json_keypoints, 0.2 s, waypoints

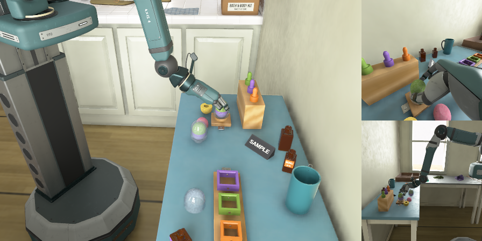R 634 248 70, 23 61 -75, 93 -36 -1, 23, tips 15 20 125, 15 72 125, 7 45 62. Camera 1026 -543 617, -48 67 -57, 82 57 -2
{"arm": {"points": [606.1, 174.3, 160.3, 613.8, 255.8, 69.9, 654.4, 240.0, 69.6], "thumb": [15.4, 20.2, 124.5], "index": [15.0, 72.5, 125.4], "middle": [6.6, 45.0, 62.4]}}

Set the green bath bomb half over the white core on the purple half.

{"arm": {"points": [607.6, 173.7, 161.0, 610.0, 257.2, 70.8, 659.4, 238.7, 70.5], "thumb": [15.3, 12.9, 124.8], "index": [14.8, 80.0, 125.7], "middle": [6.6, 44.6, 64.8]}}
